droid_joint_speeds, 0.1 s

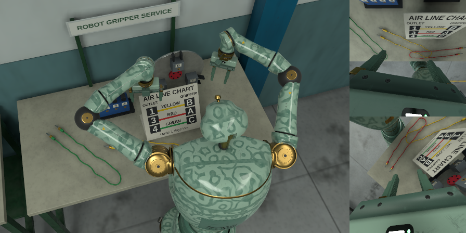R joints 127 16 -102 74 -86 121 -144, 463 -51 371, -27 12 -95, 34 94 3, 50. L joints 145 60 -110 117 164 -124 99, 376 279 365, 0 0 -100, 0 -100 0, 110. Torso joints 325. Base. Camera -507 252 1647, 52 -6 -85, -7 -100 3

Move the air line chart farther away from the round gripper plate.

[-0.47, 0.07, -0.01, -0.40, 0.29, 0.06, 0.37, 0.55, 0.00, 0.00, 0.00, 0.00, 0.00, 0.00, 0.00, 0.00, 0.000, 0.000, 0.000, 0.00]
